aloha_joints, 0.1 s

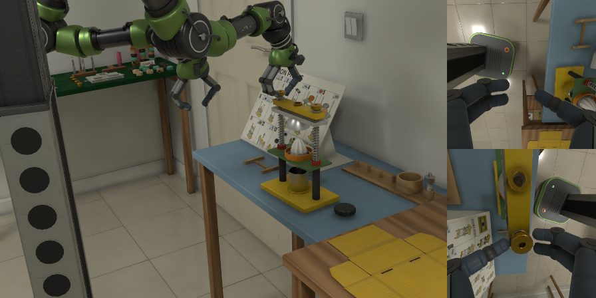R joints -39 28 66 -9 -65 -162, 546 145 287, -14 -6 -99, -91 -39 15, 31, tips 0 -25 129, 12 23 131, -12 23 131. L joints -27 -34 130 -24 -64 -141, 302 156 282, 0 0 -100, 99 13 0, 34, tips 0 27 130, 12 -25 131, -12 -25 131. Torso joints 837. Base. Camera 59 -1288 732, 20 91 -37, 97 -24 -7
[-0.469, -0.586, 2.267, -0.420, -1.110, -2.467, 0.27, 0.000, 0.027, 0.130, 0.012, -0.025, 0.131, -0.012, -0.025, 0.131, -0.684, 0.496, 1.160, -0.162, -1.132, -2.831, 0.24, 0.000, -0.025, 0.129, 0.012, 0.023, 0.131, -0.012, 0.023, 0.131, 0.837, 0.000, 0.000, 0.000]

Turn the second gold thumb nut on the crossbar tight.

[-0.468, -0.587, 2.267, -0.420, -1.109, -2.468, 0.27, 0.000, 0.026, 0.130, 0.012, -0.025, 0.130, -0.012, -0.025, 0.131, -0.680, 0.496, 1.161, -0.142, -1.126, -2.864, 0.24, 0.000, -0.024, 0.129, 0.012, 0.023, 0.130, -0.012, 0.023, 0.131, 0.837, 0.000, 0.000, 0.000]
